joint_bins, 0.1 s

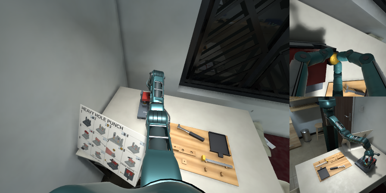R joints -30 57 50 14 -74 101, 684 305 153, 52 -20 -83, 8 -96 28, 15, tips 0 -20 152, 6 3 147, -18 10 152. Torso joints 645. Base. Head 34 46. Camera 97 45 742, 58 39 -71, 56 -83 0

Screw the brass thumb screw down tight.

124 136 110 109 141 159 0 128 128 128 128 128 128 128 128 128 128 128 128 128 128 128
